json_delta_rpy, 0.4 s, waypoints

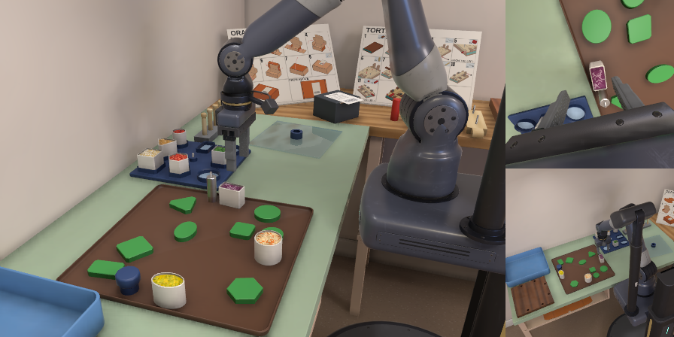R 450 111 115, 0 0 -100, -1 100 0, 70. Base. Camera 112 972 537, 30 -85 -44, -94 -33 0

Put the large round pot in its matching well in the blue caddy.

{"arm": {"position": {"x": -87.7, "y": 123.1, "z": 0.1}, "rotation": {"roll": 0.4, "pitch": 0.3, "yaw": 0.0}}}
